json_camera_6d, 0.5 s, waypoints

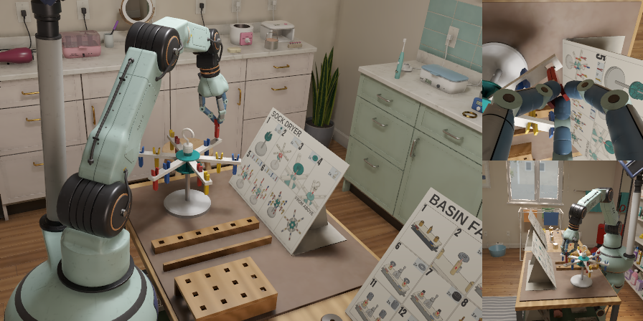R -73 -135 1591, 13 84 52, 99 -7 -13, 6, tips 0 -11 147, 9 5 147, -10 6 147. Base. Camera 910, 6 -88 -48
{"arm": {"position": [-0.073, -0.135, 1.591], "rotation": [0.074, -0.535, 0.842, 0.989, -0.070, -0.131], "gripper": 0.006, "thumb": [0.000, -0.011, 0.147], "index": [0.009, 0.005, 0.147], "middle": [-0.010, 0.006, 0.147]}, "base": [0.000, 0.000, 0.000]}

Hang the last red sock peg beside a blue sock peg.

{"arm": {"position": [-0.074, -0.130, 1.595], "rotation": [0.045, -0.515, 0.856, 0.991, -0.084, -0.103], "gripper": 0.000, "thumb": [0.000, -0.007, 0.145], "index": [0.006, 0.004, 0.145], "middle": [-0.006, 0.002, 0.145]}, "base": [0.000, 0.000, 0.000]}
